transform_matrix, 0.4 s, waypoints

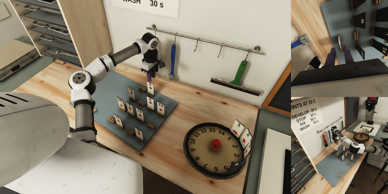R 842 -18 169, 0 0 -100, -95 31 0, 26. Base. Camera 119 -261 844, 63 25 -74, 31 -95 -5
matrix: -0.310 -0.951 0.001 0.842 -0.951 0.310 0.002 -0.018 -0.002 0.000 -1.000 0.169; gripper: 0.026
base: 0.000 0.000 0.000

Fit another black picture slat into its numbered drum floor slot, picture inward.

matrix: -0.317 -0.948 0.005 0.851 -0.948 0.317 0.005 -0.008 -0.006 -0.003 -1.000 0.150
